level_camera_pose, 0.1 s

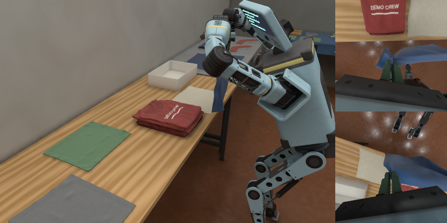R 349 430 1541, 0 100 -1, 9 -1 -100, 6. L 252 434 1324, 0 100 0, 66 0 75, 6. Base. Camera 813, 0 47 88, 100 0 0
R587607635500600499509499400006 L563608581500600500566500575006 B500500500

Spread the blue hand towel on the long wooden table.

R587607635500600499508499400005 L563609581500600500566500576005 B502532499
